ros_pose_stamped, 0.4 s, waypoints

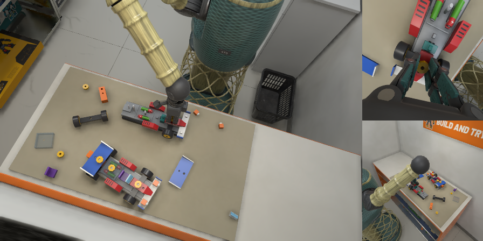R 565 -146 105, 1 0 -100, -99 -10 -1, 23. Base. Camera 1020 -96 1083, -42 -1 -91, -26 96 11
pose: {position: {x: 0.5652, y: -0.1455, z: 0.1049}, orientation: {x: -0.742, y: 0.670, z: -0.004, w: 0.004}}
gripper: {position: 0.0226}
base: {forward: 0.0000, left: 0.0000, turn_left: 0.000}

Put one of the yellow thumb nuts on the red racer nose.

pose: {position: {x: 0.5655, y: -0.1457, z: 0.1050}, orientation: {x: -0.367, y: 0.930, z: -0.003, w: 0.002}}
gripper: {position: 0.0000}
base: {forward: 0.0000, left: 0.0000, turn_left: -0.001}
